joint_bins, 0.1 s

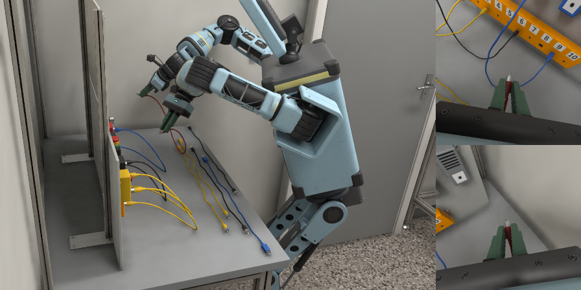R joints 140 27 -122 98 -116 65 -101, 642 -175 221, 69 -17 -71, -5 -98 18, 12. L joints 133 -2 -115 91 -96 96 -42, 512 40 170, 42 50 -76, 77 -64 0, 12. Torso joints 447. Base. Camera 253 1518 848, 4 -90 -44, -99 -7 7

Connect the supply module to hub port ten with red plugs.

128 127 130 121 134 118 106 0 125 124 127 116 120 117 109 0 128 128 128 128
